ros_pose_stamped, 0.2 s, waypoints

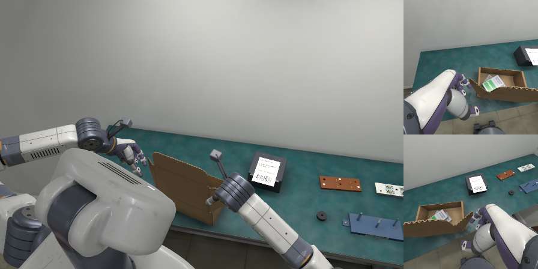R 453 6 187, -6 58 -81, 85 -40 -35, 31, tips 15 15 125, 15 79 125, 7 44 74, -10 40 66, -22 39 59. L 456 273 187, -7 -58 -81, -86 -38 35, 31, tips 15 -15 125, 15 -79 125, 7 -43 74, -10 -40 66, -21 -39 60. Camera -83 -240 1028, 63 34 -70, 45 -89 -3
right_pose: {position: {x: 0.4534, y: 0.0062, z: 0.1871}, orientation: {x: -0.827, y: -0.472, z: -0.124, w: 0.281}}
right_gripper: {position: 0.0314}
right_thumb: {thumb_x: 0.0153, thumb_y: 0.0148, thumb_z: 0.1247}
right_index: {index_x: 0.0151, index_y: 0.0786, index_z: 0.1252}
right_middle: {middle_x: 0.0066, middle_y: 0.0440, middle_z: 0.0744}
right_ring: {ring_x: -0.0095, ring_y: 0.0402, ring_z: 0.0656}
right_little: {little_x: -0.0217, little_y: 0.0391, little_z: 0.0594}
left_pose: {position: {x: 0.4565, y: 0.2729, z: 0.1869}, orientation: {x: 0.823, y: -0.479, z: 0.121, w: 0.280}}
left_gripper: {position: 0.0311}
left_thumb: {thumb_x: 0.0149, thumb_y: -0.0151, thumb_z: 0.1246}
left_index: {index_x: 0.0149, index_y: -0.0789, index_z: 0.1253}
left_middle: {middle_x: 0.0065, middle_y: -0.0433, middle_z: 0.0744}
left_ring: {ring_x: -0.0095, ring_y: -0.0404, ring_z: 0.0660}
left_little: {little_x: -0.0211, little_y: -0.0394, little_z: 0.0595}

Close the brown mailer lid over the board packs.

right_pose: {position: {x: 0.4685, y: 0.0262, z: 0.1781}, orientation: {x: -0.827, y: -0.472, z: -0.125, w: 0.281}}
right_gripper: {position: 0.0322}
right_thumb: {thumb_x: 0.0155, thumb_y: 0.0148, thumb_z: 0.1247}
right_index: {index_x: 0.0151, index_y: 0.0783, index_z: 0.1251}
right_middle: {middle_x: 0.0066, middle_y: 0.0441, middle_z: 0.0744}
right_ring: {ring_x: -0.0095, ring_y: 0.0402, ring_z: 0.0652}
right_little: {little_x: -0.0216, little_y: 0.0391, little_z: 0.0595}
left_pose: {position: {x: 0.4713, y: 0.2530, z: 0.1769}, orientation: {x: 0.823, y: -0.479, z: 0.122, w: 0.280}}
left_gripper: {position: 0.0308}
left_thumb: {thumb_x: 0.0150, thumb_y: -0.0149, thumb_z: 0.1246}
left_index: {index_x: 0.0146, index_y: -0.0785, index_z: 0.1260}
left_middle: {middle_x: 0.0066, middle_y: -0.0433, middle_z: 0.0745}
left_little: {little_x: -0.0209, little_y: -0.0394, little_z: 0.0597}
